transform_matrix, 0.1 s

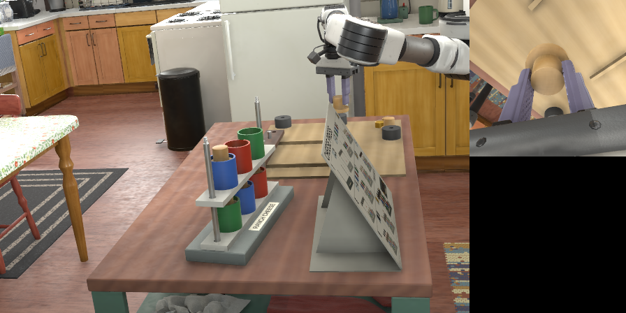R 564 -111 1043, 0 0 -100, 87 -48 0, 32. Base. Camera 447 1695 1501, 22 -92 -31, -98 -20 -10
matrix: 0.485 0.875 0.001 0.564 0.875 -0.485 -0.004 -0.111 -0.002 0.003 -1.000 1.043; gripper: 0.032
base: 0.000 0.000 0.000

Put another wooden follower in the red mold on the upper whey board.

matrix: 0.485 0.875 0.000 0.586 0.875 -0.485 0.001 -0.045 0.001 -0.001 -1.000 1.063; gripper: 0.029
